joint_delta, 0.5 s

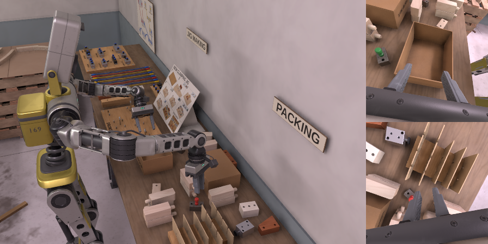R joints 108 55 -122 75 -88 79 70, 506 -445 185, 0 -22 -97, -78 -61 14, 24. L joints 37 48 -44 102 -84 67 -56, 429 118 135, 3 -74 -67, -100 -3 0, 63. Torso joints 476. Base. Camera 110 -1416 1136, 27 81 -53, 95 -32 0

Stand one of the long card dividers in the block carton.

R403467506348504426767500 B500500500
